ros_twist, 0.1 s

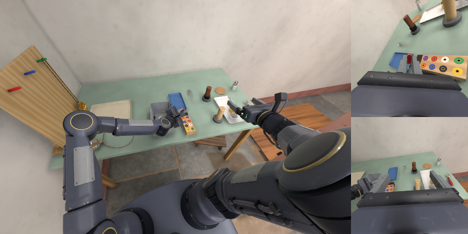R 330 -435 325, 95 -13 -30, -15 -99 -3, 110. L 532 -234 124, 62 -69 -37, -70 -26 -67, 13. Camera 45 -26 708, 60 -21 -77, -32 -95 0

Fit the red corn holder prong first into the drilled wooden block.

right_twist: {linear: {x: 0.000, y: 0.000, z: 0.000}, angular: {x: 0.00, y: 0.00, z: 0.00}}
right_gripper: {position: 0.110}
left_twist: {linear: {x: -0.021, y: -0.032, z: 0.000}, angular: {x: -0.47, y: 0.10, z: 0.52}}
left_gripper: {position: 0.000}
